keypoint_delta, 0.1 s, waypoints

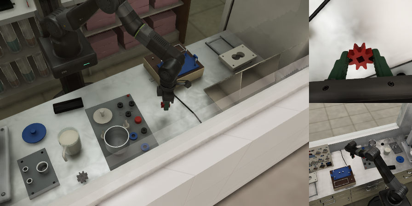R 86 1022 773, 0 100 0, 9 0 -100, 42. Base. Camera 1099, 3 80 60, 100 -3 0

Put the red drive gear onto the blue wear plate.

R588455569502501491499501510 B500499499
